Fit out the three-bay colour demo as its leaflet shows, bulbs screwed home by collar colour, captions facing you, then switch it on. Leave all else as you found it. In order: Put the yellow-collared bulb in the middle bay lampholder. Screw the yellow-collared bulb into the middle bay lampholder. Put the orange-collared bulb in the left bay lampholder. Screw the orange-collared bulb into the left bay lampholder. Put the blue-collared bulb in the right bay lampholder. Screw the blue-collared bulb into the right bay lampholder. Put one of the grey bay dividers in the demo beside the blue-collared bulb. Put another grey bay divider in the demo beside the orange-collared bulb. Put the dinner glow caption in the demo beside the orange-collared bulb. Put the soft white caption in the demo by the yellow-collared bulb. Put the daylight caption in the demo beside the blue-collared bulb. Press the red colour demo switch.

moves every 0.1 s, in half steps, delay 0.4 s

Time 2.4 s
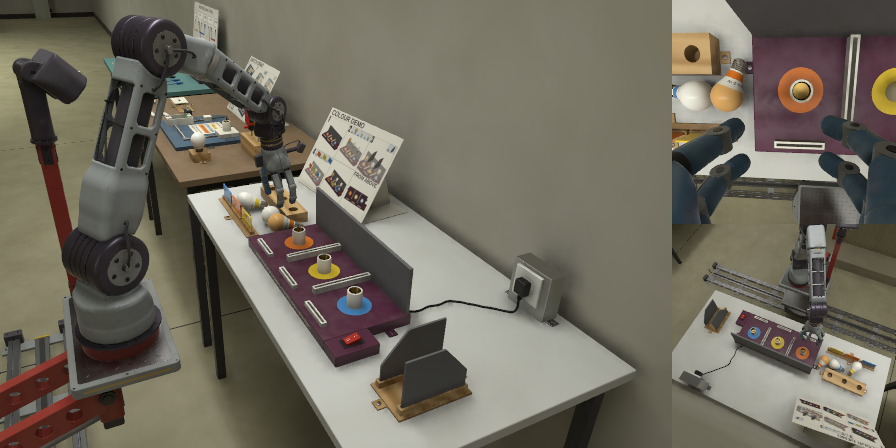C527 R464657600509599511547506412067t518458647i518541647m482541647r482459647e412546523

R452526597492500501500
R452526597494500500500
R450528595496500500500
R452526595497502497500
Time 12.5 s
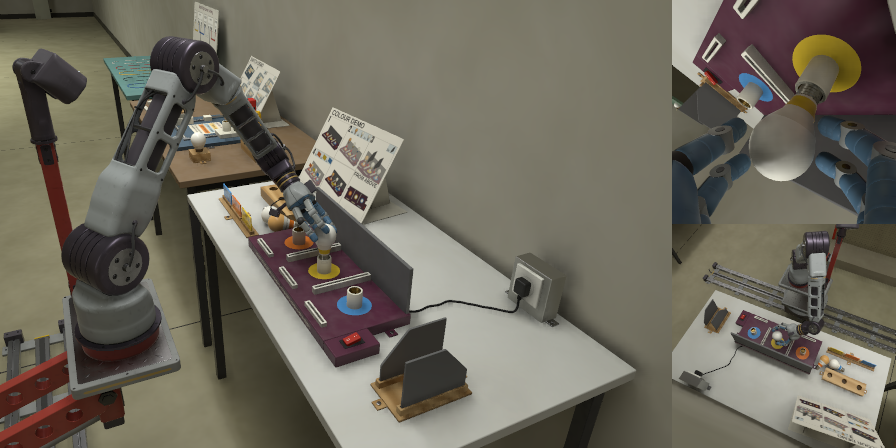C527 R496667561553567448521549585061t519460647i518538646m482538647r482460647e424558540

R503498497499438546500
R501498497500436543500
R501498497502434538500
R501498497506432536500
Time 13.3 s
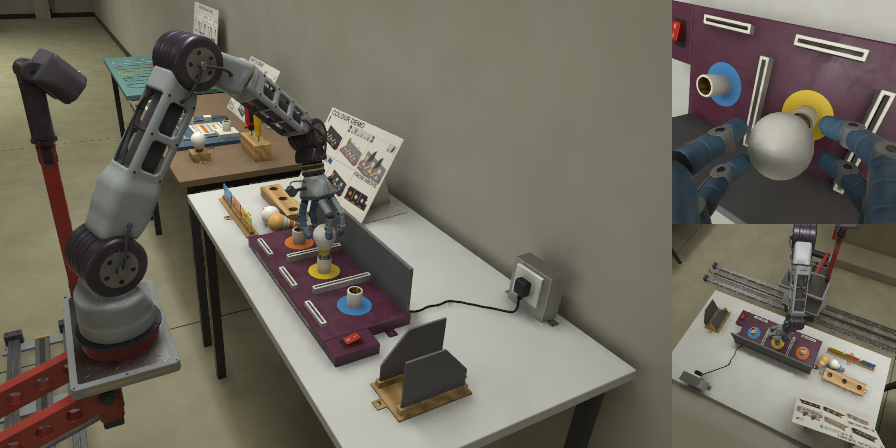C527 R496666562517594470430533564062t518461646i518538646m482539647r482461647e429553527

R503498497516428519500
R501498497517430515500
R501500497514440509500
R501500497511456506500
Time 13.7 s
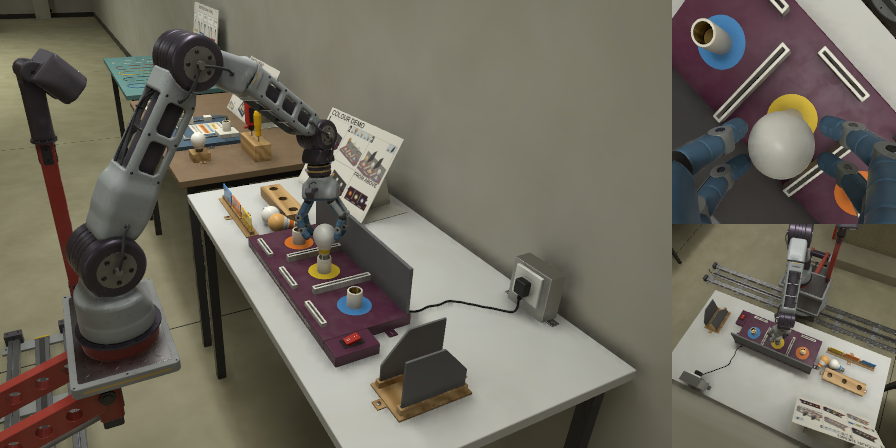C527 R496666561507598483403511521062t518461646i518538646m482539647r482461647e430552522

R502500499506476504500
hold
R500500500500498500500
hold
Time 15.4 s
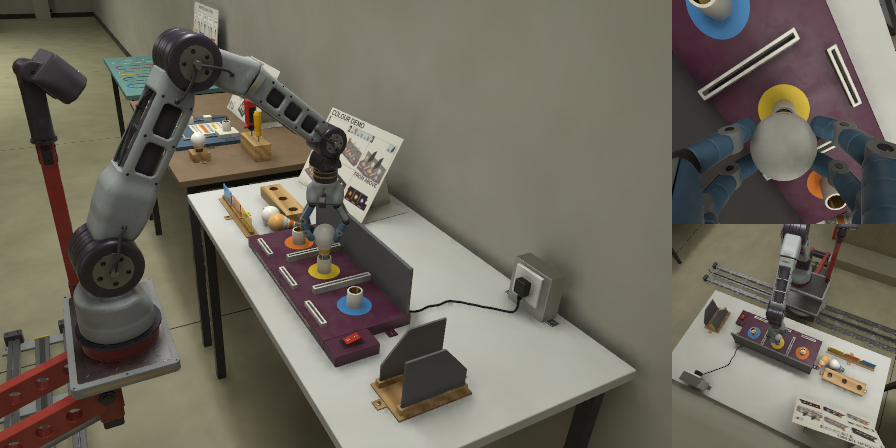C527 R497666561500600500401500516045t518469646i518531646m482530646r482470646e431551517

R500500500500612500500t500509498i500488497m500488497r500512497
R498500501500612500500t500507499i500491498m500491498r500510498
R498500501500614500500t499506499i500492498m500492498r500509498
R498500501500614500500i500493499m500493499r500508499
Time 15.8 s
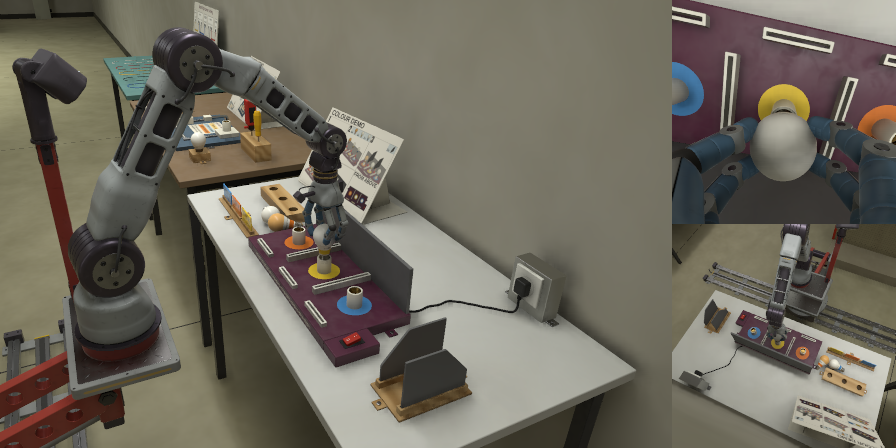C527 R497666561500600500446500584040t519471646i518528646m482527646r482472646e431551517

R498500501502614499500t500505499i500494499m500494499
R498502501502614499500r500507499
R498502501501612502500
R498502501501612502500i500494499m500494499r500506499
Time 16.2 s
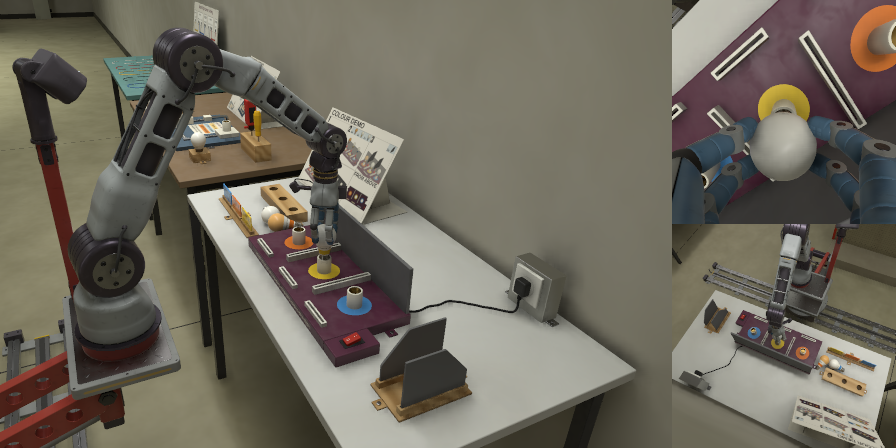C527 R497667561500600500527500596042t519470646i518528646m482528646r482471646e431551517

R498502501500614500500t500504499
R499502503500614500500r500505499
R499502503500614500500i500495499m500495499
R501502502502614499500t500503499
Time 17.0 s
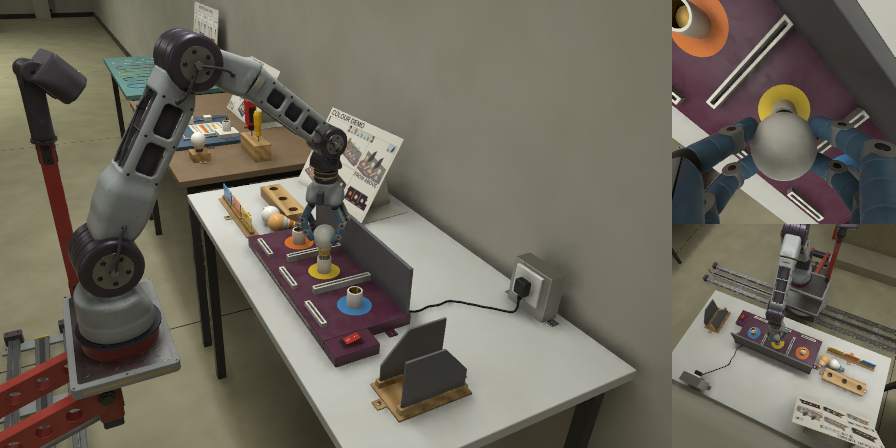C527 R497667560500600500592500462042t519471646i518529646m482529647r482472646e432551517

R501500502500614500500t499507499i500489498m500489498r500510498
R501500502500614500500
R501500502500614500500r500509498
R500502500500606500500t500505499i500491498m500491498r500507499
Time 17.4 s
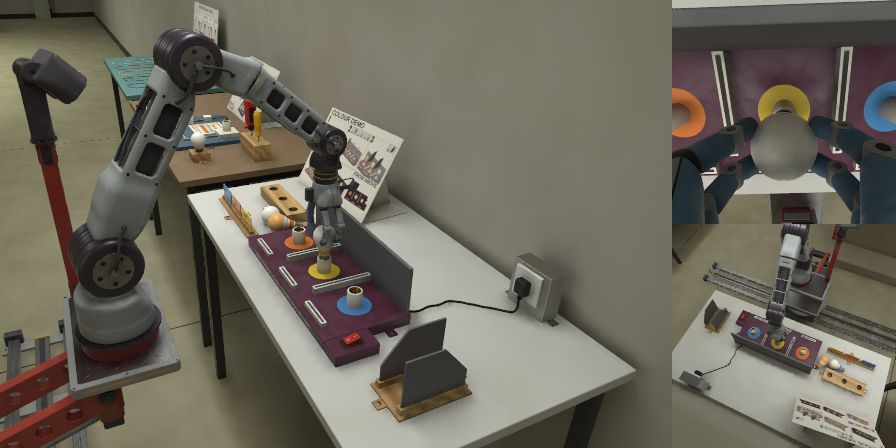C527 R497667560500600500533500406042t519471646i518529646m482529646r482472646e432551517

R500502500500566500500t500504499i500493499m500493499r500505499
R500500500500524500500t500503499i500494499m500495499r500504499
Rt500502499i500495499r500503499
Rt500503499
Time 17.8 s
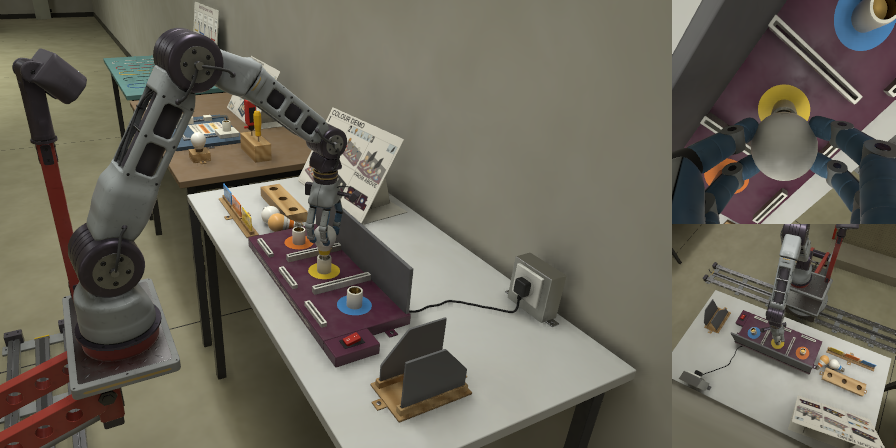C527 R497667561500600500451500413042t518471646i518529646m482529646r482472646e432551517

Rm500496499
Rt500501500i500498500m500499500r500501500
R500498500t500499500i500501500m500501500r500500501
R500496500r500499500
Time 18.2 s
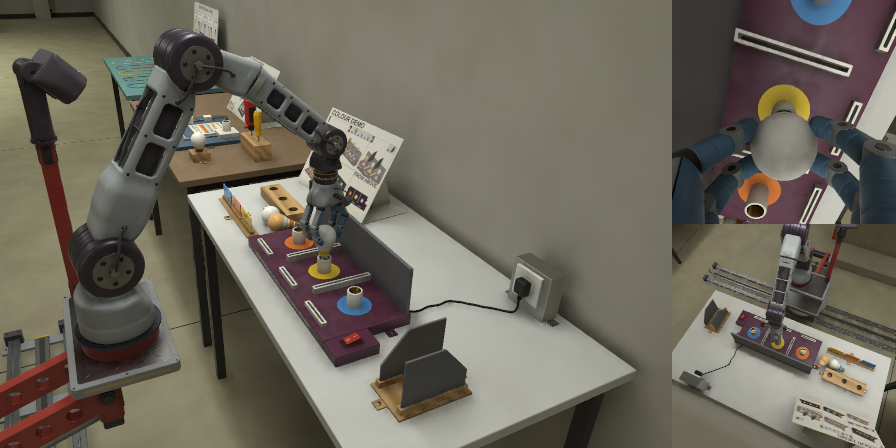C527 R497667561500600500428500431043t519470646i518529646m482529646r482471646e432551517

R500496500500492500500t500499500i500501500m500501500
R500498500500454500500t500499500i500501500m500501500r500499500
R500498500500412500500t500497500i500503500m500503500r500497500
R500500500500390500500t500495500i500506500m500506500r500494500
R500500500500386500500t500495500
R500500500500386500500m500504500r500496500
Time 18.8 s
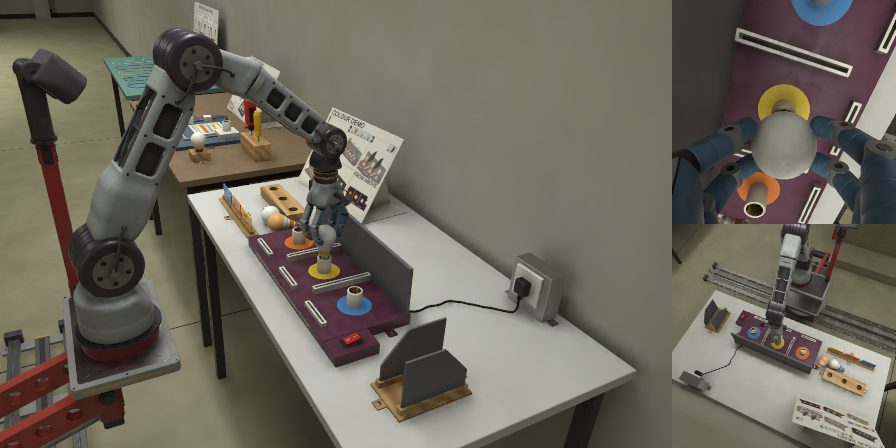C527 R497667561500600500430500429046t519469646i518531646m482530647r482470646e431551517

R500500500500386500500
R500500500500388500500
R500500500500388500500
R500500500500386500500
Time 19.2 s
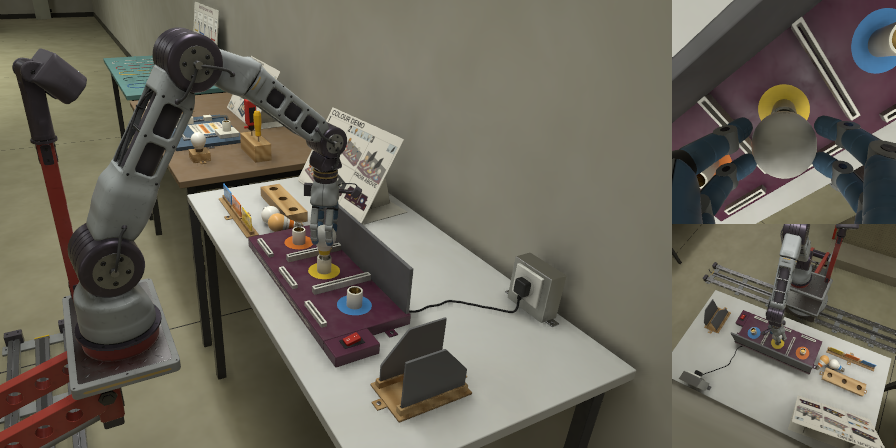C527 R497666561500600500496500400055t519464646i518535646m482535647r482465646e431551517

R500500500500386500500
R500500500500386500500
R500500500500386500500
R500500500501388502500
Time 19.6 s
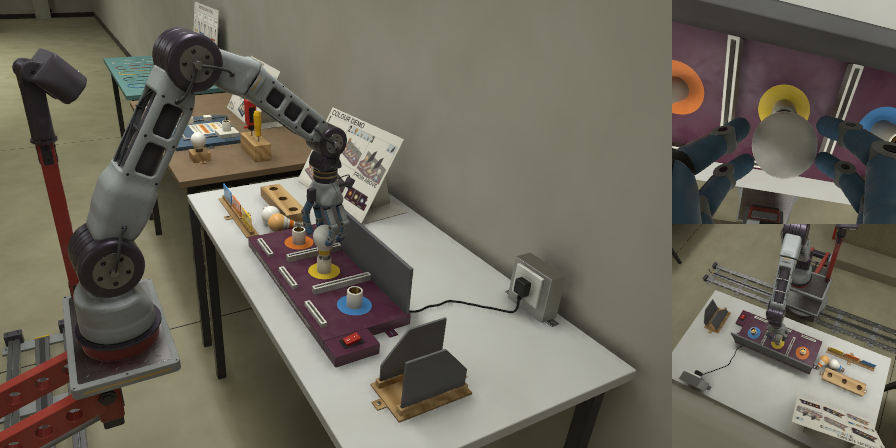C527 R497666561500600500571500430057t519463646i518537646m482537646r482463646e431551517

R500500500501388502500
R500500500500386500500
R500500500500386500500
R500500500500386500500
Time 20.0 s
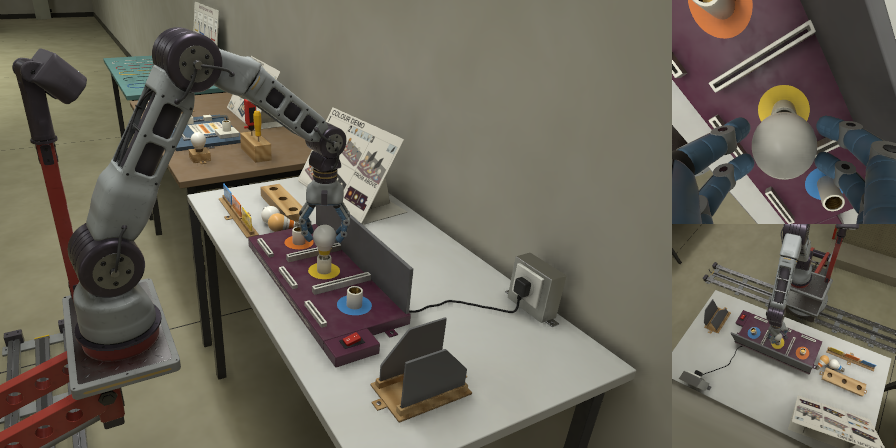C527 R497666561500600500600500507057t519463646i518537646m482537646r482463646e431551517

R500500500500388500500
R500500500500388500500
R500500500500386500500
R500500500500386500500
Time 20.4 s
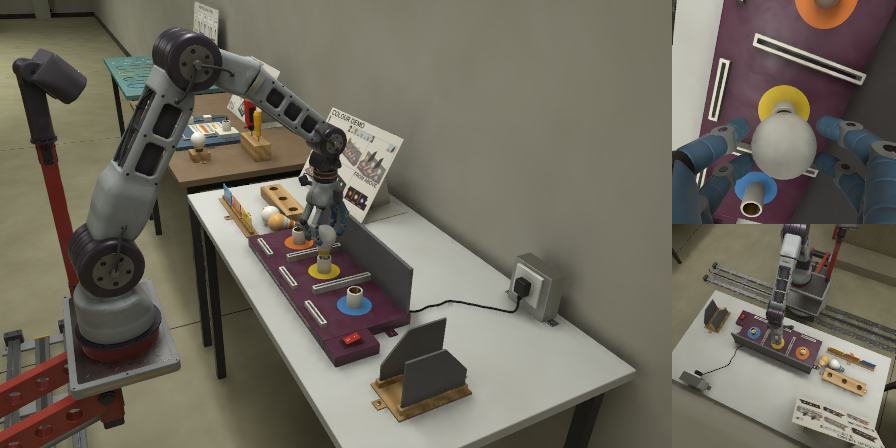C527 R497666561500600500561500579057t519463646i518537646m482537646r482463646e431551517

R500500500500386500500
R501500502500386500500
R500500500500388500500
R500500500499388498500
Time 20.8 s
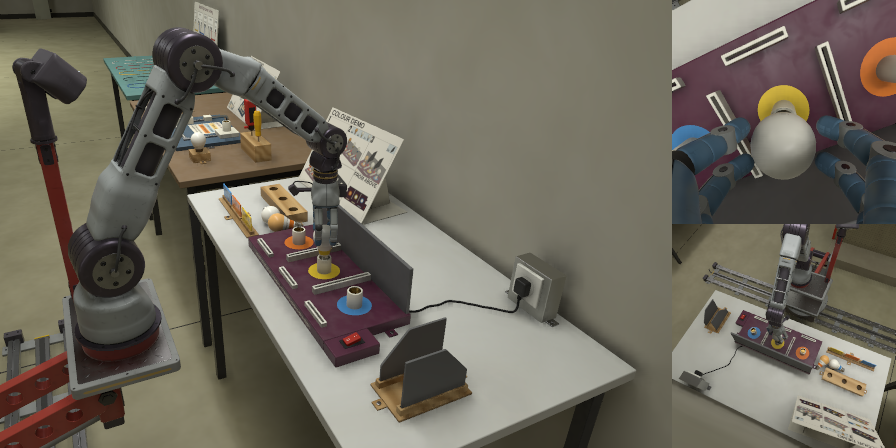C527 R497666561500600500481500598057t519463646i518537646m482537646r482463646e431551517

R500500500499386498500
R500500500500386500500
R500500500500394500500
R500500500500434500500
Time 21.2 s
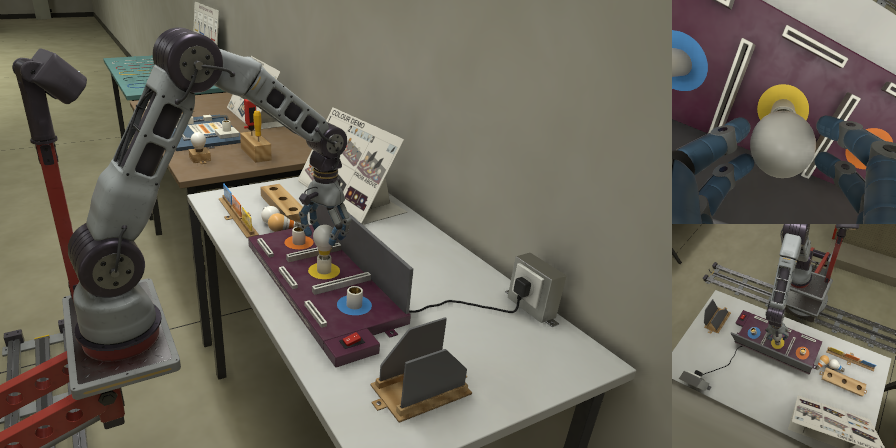C527 R497666561500600500414500552057t519463646i518537646m482537646r482463646e431551517

R500500500500476500500
hold
hold
R500502500t500501500i500498500m500498500r500502500
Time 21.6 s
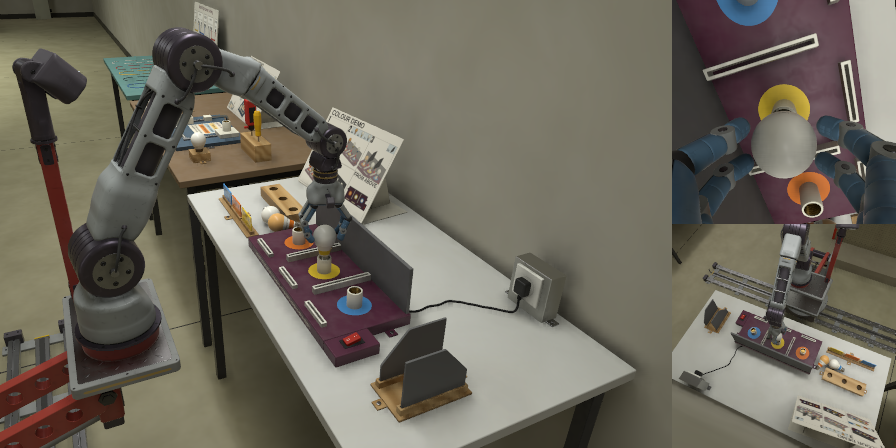C527 R497666561500600500404500472057t519463646i518537646m482537646r482463646e431551517

Rt500505500i500495500m500495500r500505500
R500504500
R500504500500508500500t500505500i500495500m500495500r500505500
R500502500500546500500t500501500i500499500m500498500r500501500
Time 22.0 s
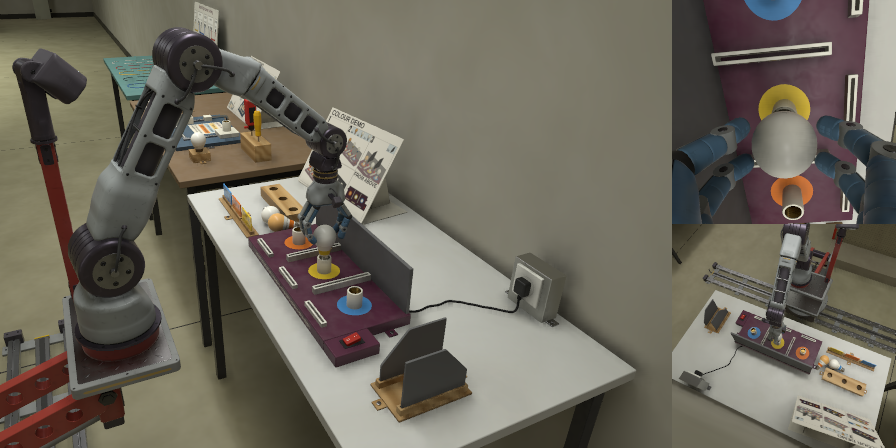C527 R497666561500600500408500462057t519463646i518537646m482537646r482463646e431551517

R500500500500588500500t500505499i500492498m500492498r500508498
R500500500500610500500t500512498i500483496m500483496r500517496
R500502500500614500500t500518495i500475492m500475492r500525492
R500500500500614500500i500476493r500523493
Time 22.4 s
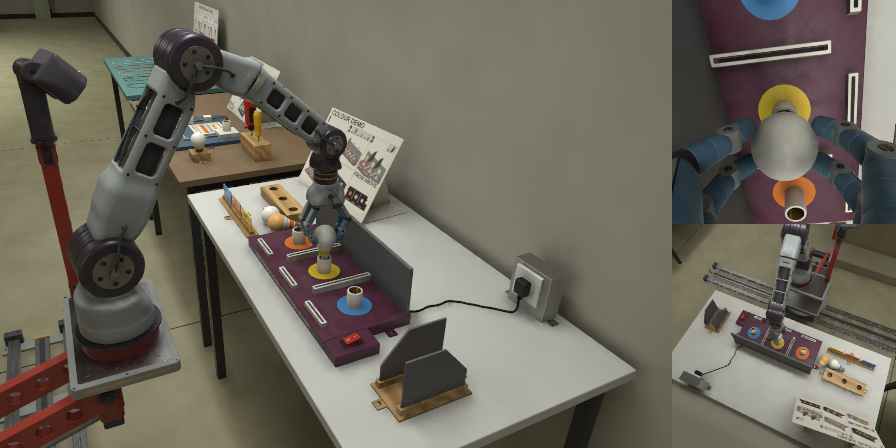C527 R497667561500600500405500468047t519469646i518531646m482531647r482469646e432551517

R500500500500612500500t499514496i500479494m500479494r500519494
R500500500500612500500t499511497i500483496m500483496r500516496
R500500500500614500500t499510498i500485497m500485497r500514497
R498500501500614500500t500509498i500487497m500487497r500512497
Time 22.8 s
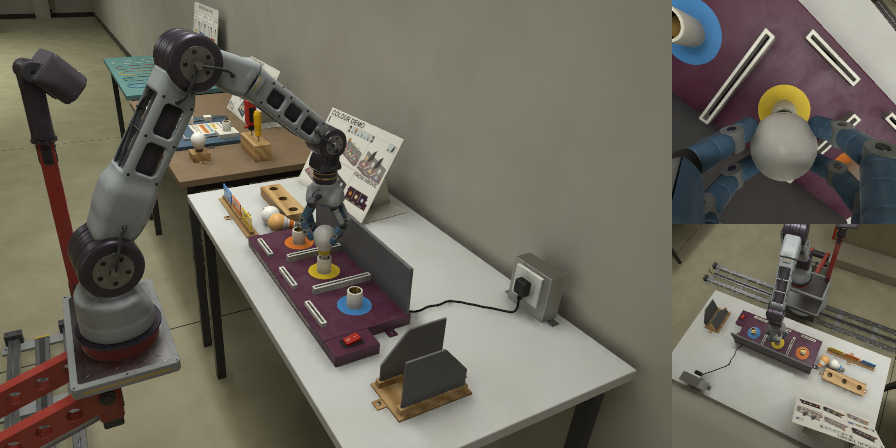C527 R497667561500600500411500546041t519471646i518528646m482528646r482472646e432551517

R498502501500614500500t500508498i500488497m500488497r500511497
R500502500502614499500t500507498i500490498m500490498r500510498
R500502500502612499500i500491498m500491498r500509498
R498502501501612502500
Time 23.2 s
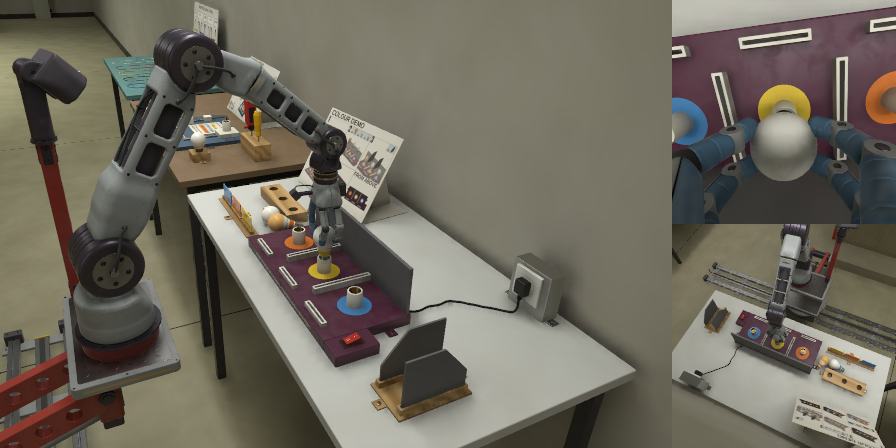C527 R497667561500600499475501597042t519471646i518528646m482528646r482472646e432551517

R498502501501614502500i500490498m500490498r500511498
R498502501500614500500t500509498i500488497m500488497r500512497
R498502501500614500500
R498502501500614500500
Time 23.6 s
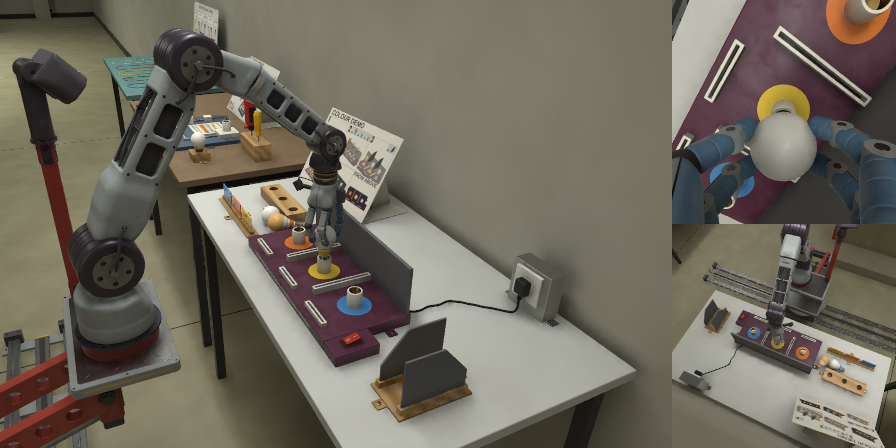C527 R497667561500600500555500583042t519470646i518529646m482529646r482471646e432551517

R499502503500614500500t499508498i500489497
R499502503500612500500m500489497r500510498
R499502503502612499500t500507498
R501500502502614499500i500489498
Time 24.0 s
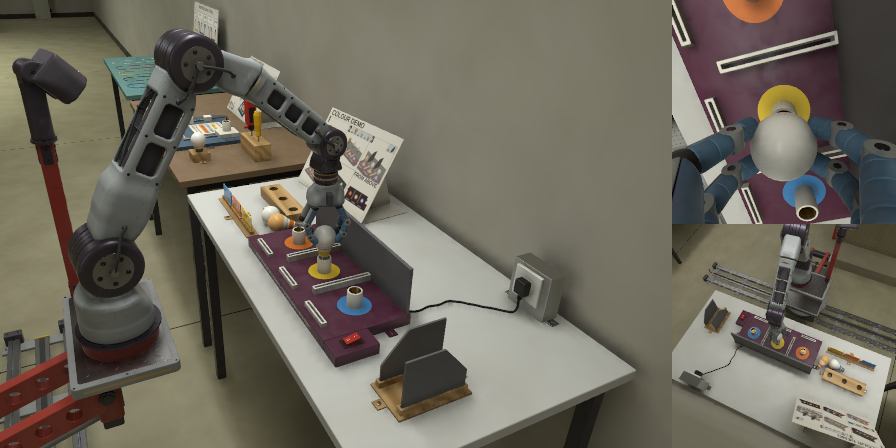C527 R497668560500600500599500514042t519471646i518529646m482529646r482472646e432551517

R501500502500614500500i500488497m500488497
R501502502500614500500t500508498i500487497m500487497r500511497
R501502502500614500500r500512497
R501500502500612500500
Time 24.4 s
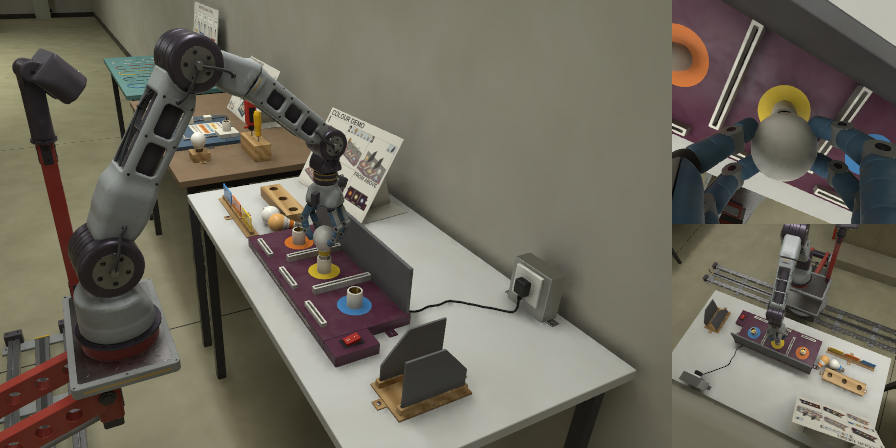C527 R497668560500600500577500436042t519471646i518529646m482529646r482472646e432551517

R501500502500612500500
R501502502500614500500
R500502500500606500500
R500500500499566498500
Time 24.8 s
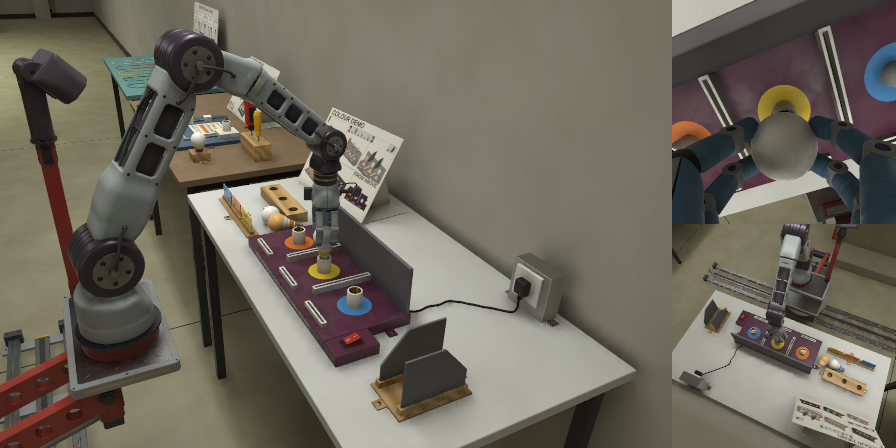C527 R497668560500600500502500400042t519471646i518529646m482529646r482472646e432551517

R500500500499524498500
R500500500500504500500
hold
Rt499506499i500490498m500490498r500508499
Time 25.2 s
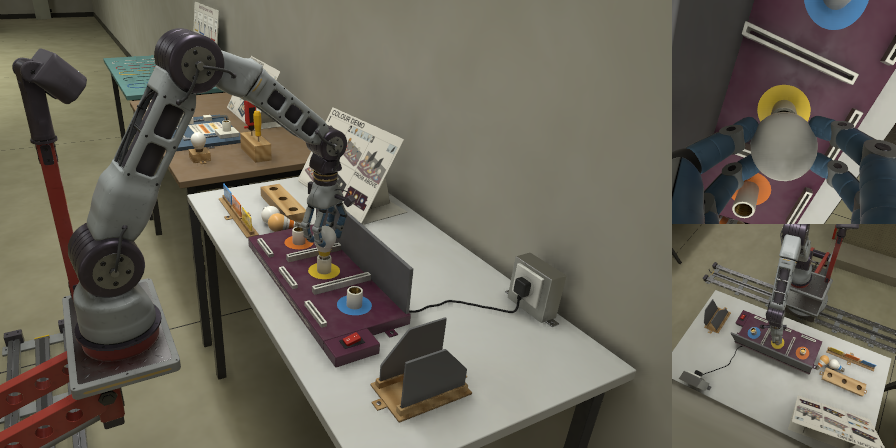C527 R497668561500600500432500427042t519471646i518529646m482529646r482472646e432551517

Rt500502500i500497500m500497500r500503500
R500498500t500499500i500501500m500501500r500500499
R500496500r500500499
R500496500500492500500t500499500i500501500m500501500r500499500
R500498500500454500500
R500498500500410500500t500497500i500503500m500503500r500497500
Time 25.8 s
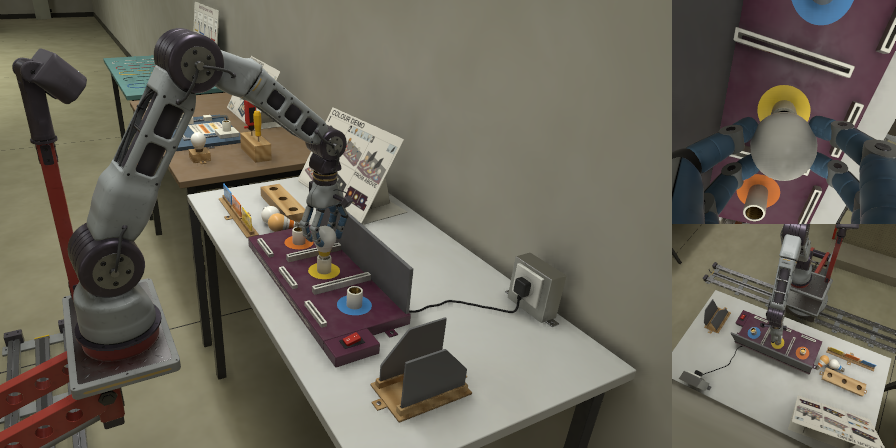C527 R497668561500600500428500430044t519470646i518530646m482529646r482471646e432551517

R500500500500390500500t500495500i500505500m500506500r500494500
R500500500500386500500i500505500
R500500500500386500500t499497500
R500500500500386500500
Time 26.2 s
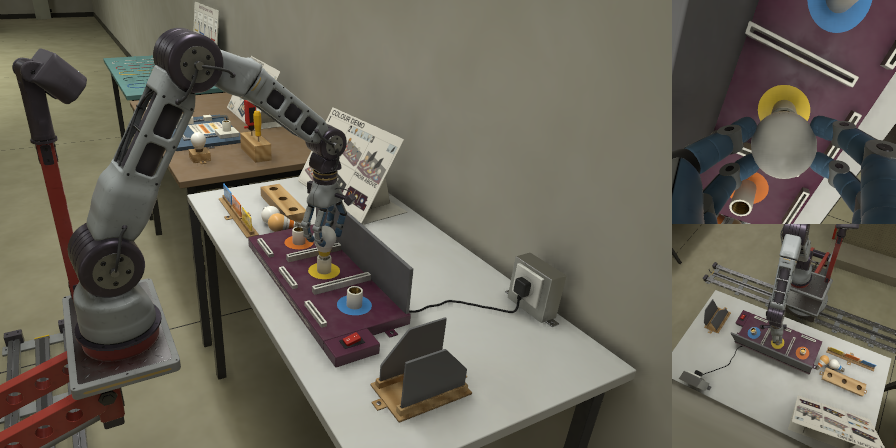C527 R497667561500600500447500415046t519469646i518531646m482531646r482470646e432551517

R500500500500386500500
R500500500500386500500
R500500500500386500500
R500500500500386500500
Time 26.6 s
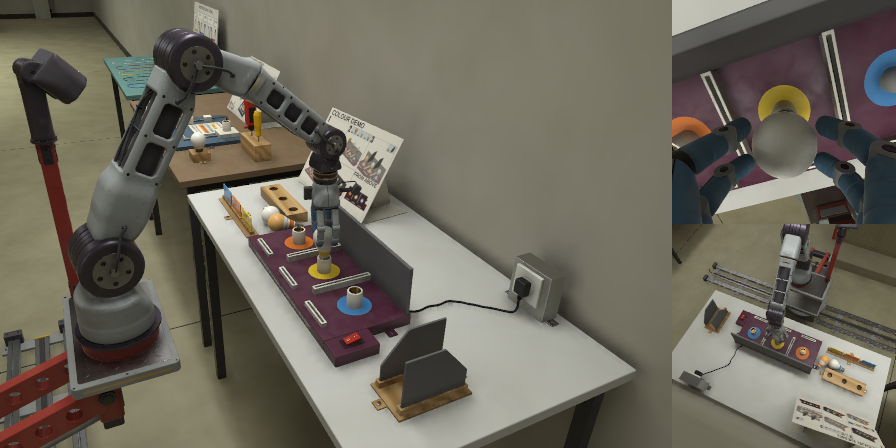C527 R497667561500600500528500404056t519464646i518536646m482536646r482464646e432551517

R500500500500386500500
R500500500500386500500
R500500500500386500500
R500500500500386500500
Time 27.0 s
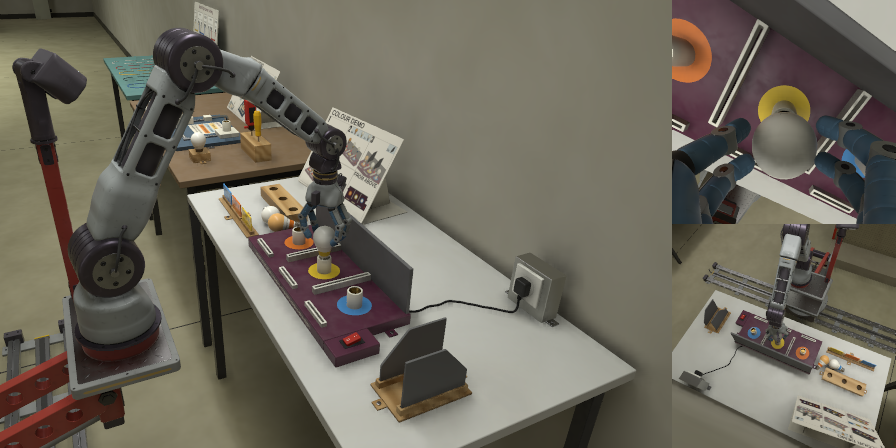C527 R497667561500600500591500457057t518464646i518536646m482536646r482464646e432551517

R500500500500386500500
R500500500498386501500
R500500500498386501500
R500500500500386500500
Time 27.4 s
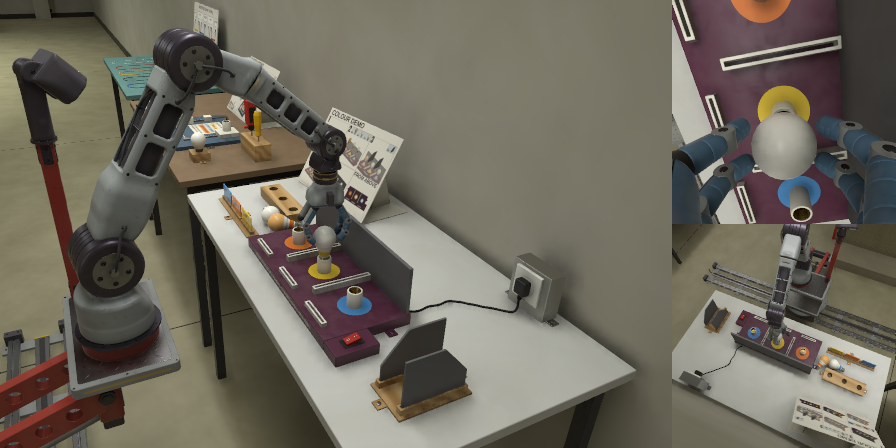C527 R497667561500600500592500540057t518464646i518536646m482536646r482464646e432551517

R500500500500386500500
R500500500500386500500
R501500502500386500500
R500500500500386500500
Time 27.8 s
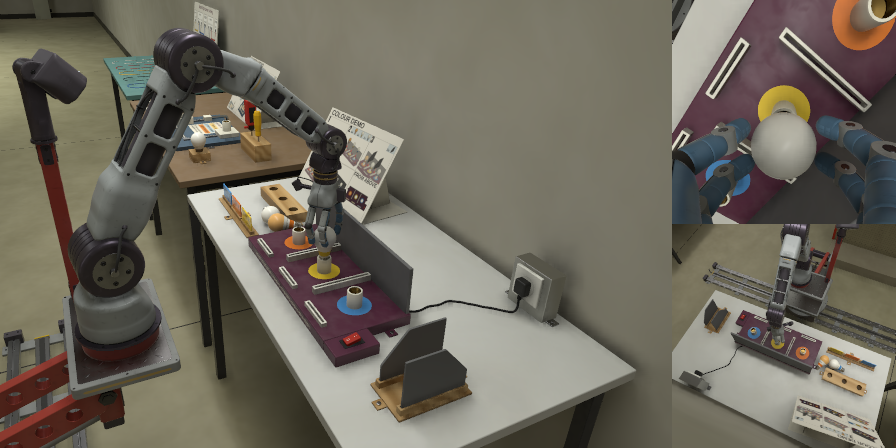C527 R497667561500600500531500595057t518464646i518536646m482536646r482464646e432551517

R500500500500386500500
R500500500500392500500
R500500500500432500500
R500500500500476500500
